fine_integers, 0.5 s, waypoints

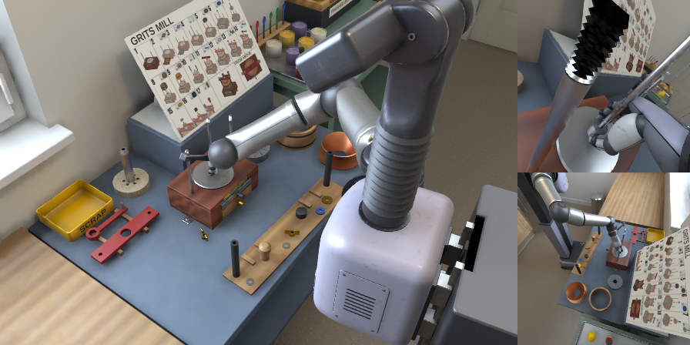R 547 -348 865, 30 -1 -95, 28 -95 10, 19, tips 12 22 104, 20 53 105, 5 54 105, -9 37 46. Base. Camera -7 499 1795, 32 -65 -69, -90 -44 -1
54676,-34784,86522,30155,4604,4609,1869,1194,2194,10423,1973,5261,10532,481,5386,10487,-858,3653,4650,0,0,0

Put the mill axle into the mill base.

54747,-34796,86529,30097,322,4383,3265,1222,1463,10431,1957,6231,10537,481,6220,10500,-858,3553,5050,7,2,1
